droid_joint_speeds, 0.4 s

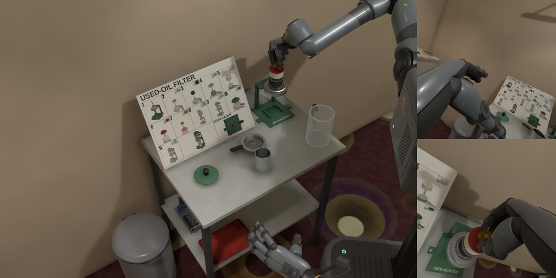R joints 19 108 -26 129 62 -81 107, 493 -449 992, 1 0 -100, 47 -88 0, 20, tips 17 29 123, 25 64 124, 6 66 124, -14 43 56. L joints -31 59 7 112 -19 37 132, 456 295 991, 23 -92 -31, -92 -10 -37, 96, tips 17 13 122, 29 -106 123, 6 -107 125, -18 -107 121. Torso joints 615. Base. Camera 479 924 1978, 15 -69 -71, -99 -16 -6

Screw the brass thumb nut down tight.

[0.01, -0.05, 0.00, -0.02, -0.03, -0.05, 0.00, 0.74, -0.003, -0.039, 0.009, 0.002, 0.024, 0.005, 0.000, 0.024, 0.007, 0.000, 0.000, 0.000, 0.01, 0.01, -0.01, -0.01, 0.00, -0.01, 0.00, 0.00, 0.000, 0.000, 0.000, 0.000, 0.000, 0.000, 0.000, 0.000, 0.000, 0.000, 0.000, 0.000, 0.000, 0.000, 0.000, -0.003]
